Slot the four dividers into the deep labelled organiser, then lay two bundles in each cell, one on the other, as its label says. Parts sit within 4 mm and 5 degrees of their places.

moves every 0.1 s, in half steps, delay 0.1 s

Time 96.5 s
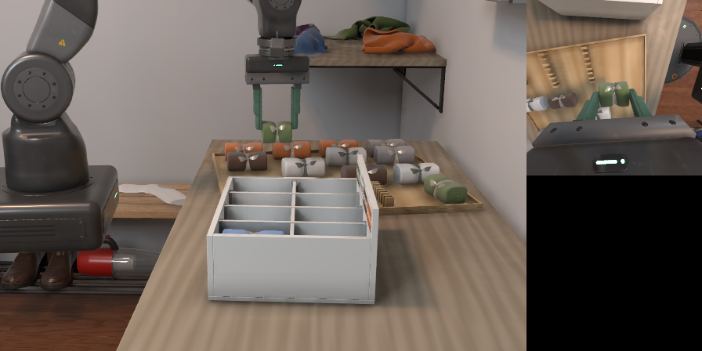C516 R509569560500600501400500494054e442448565

R537486397498508501500
R537486397500508500500
R538486398500508500500
R537486401498508499500
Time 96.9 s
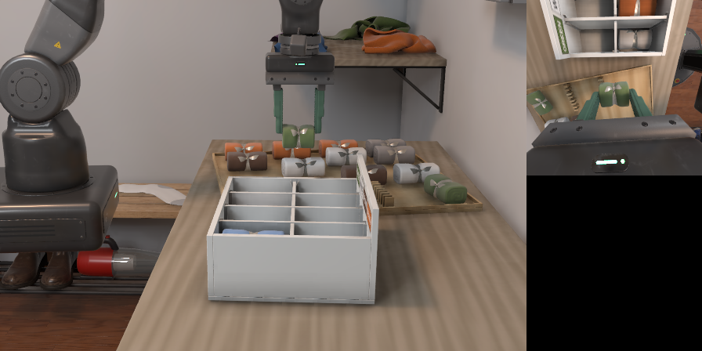C516 R518566537500600501400500501054e448451556

R533488408498506499500
R524488428498506501500
R517492453
R509496476499502498500
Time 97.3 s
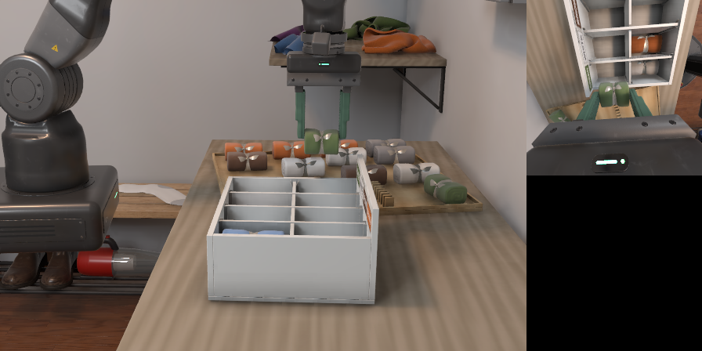C516 R525564519499600500400499505054e454454550

R503496491
R499496496
hold
hold
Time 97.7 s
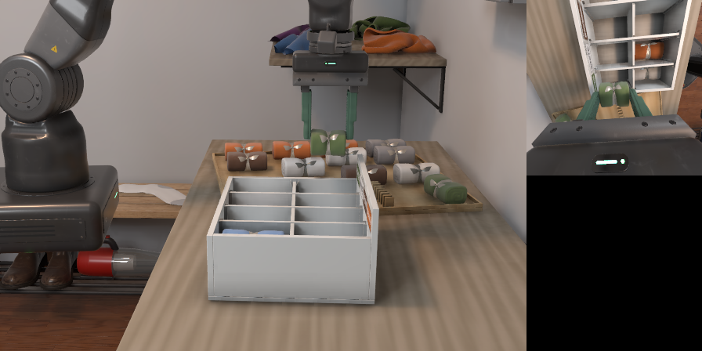C516 R526563517500600500400500506054e454454549

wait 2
R497498503
hold
R497498503
R497498503
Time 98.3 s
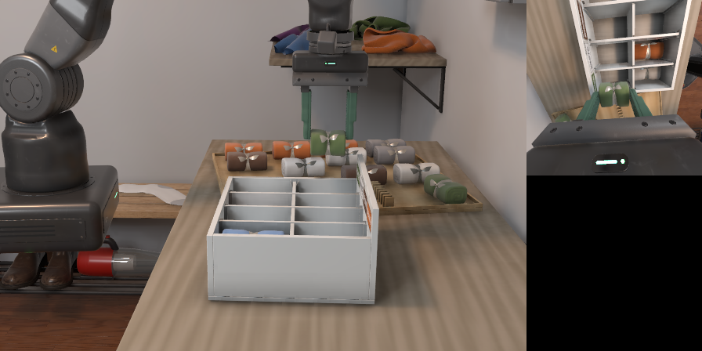C516 R526563517500600500400500506054e454454549

hold
hold
R498522499
R498546499
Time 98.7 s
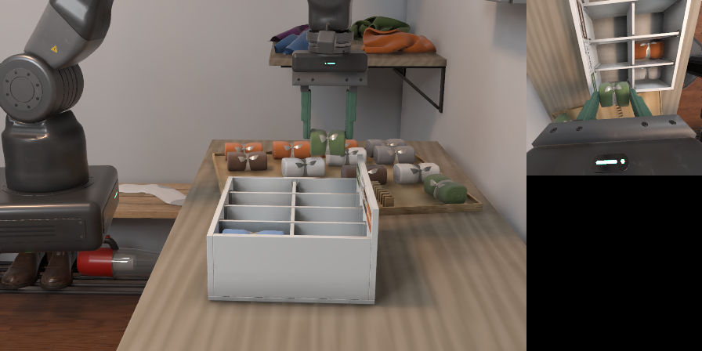C516 R525564517500600500400500506054e455455549

R499564498
R498568501
R498562501
R498552501
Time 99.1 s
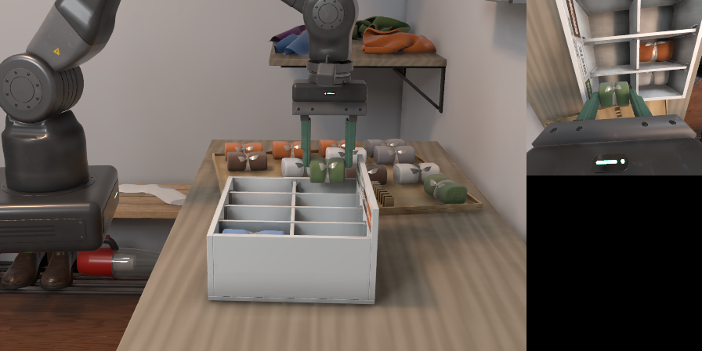C516 R525578517500600500400500506054e462460547

R498550501
R498548501
R498538501
R498526501500500500510
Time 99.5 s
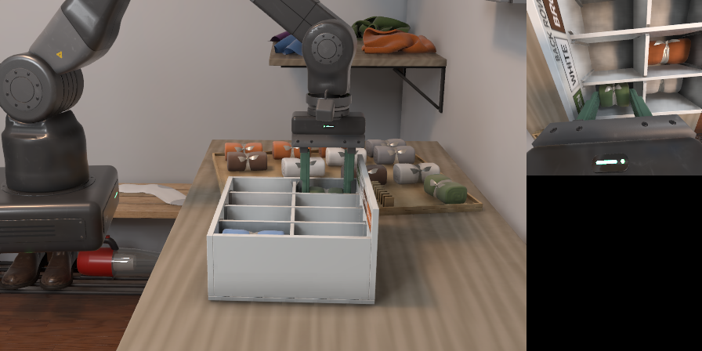C516 R525589517500600500400500506054e468464546

R498512501500500500509
R499504502
hold
hold
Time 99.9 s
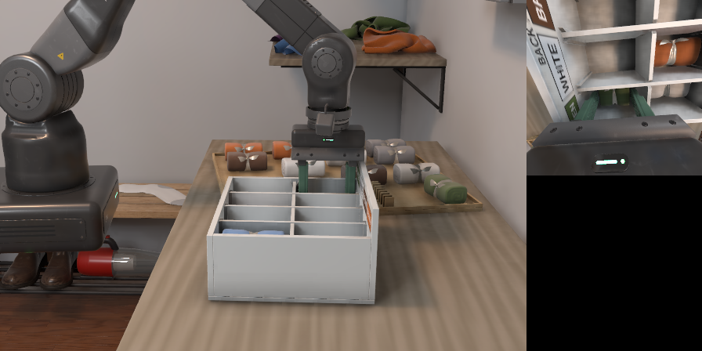C516 R525592517500600500400500506063e469465546

hold
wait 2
R498474501
R498444501
R498418501
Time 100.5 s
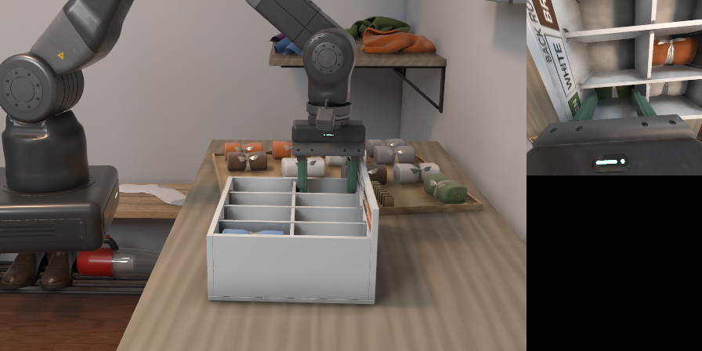C516 R525586517500600500400500506063e466462546

R500408506500500500533
R510420533500498500500
R521442561500494500500
R527474582500492500500
